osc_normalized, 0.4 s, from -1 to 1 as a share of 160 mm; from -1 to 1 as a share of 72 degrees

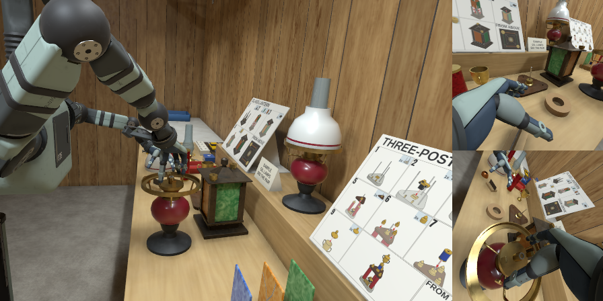R 411 -40 217, 0 0 -100, 65 76 0, 81, tips 13 -8 104, 20 86 105, 5 87 105, -8 34 56. L 400 364 109, -10 -81 -57, -99 13 -1, 81, tips 13 10 103, 18 -89 104, 3 -90 105, -11 -90 102. Base. Camera 345 -840 502, 25 93 -25, 97 -24 8

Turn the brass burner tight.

[-0.001, 0.002, -0.118, 0.002, 0.006, 0.047, -1.00, 0.000, 0.000, 0.000, 0.000, 0.000, 0.000, 0.000, 0.000, 0.000, 0.000, 0.000, 0.000, 0.000, 0.000, 0.000, 0.000, 0.000, 0.000, -1.00, 0.000, 0.000, 0.000, 0.000, 0.000, 0.000, 0.000, 0.000, 0.000, 0.000, 0.000, 0.000, 0.000, 0.000, 0.000]
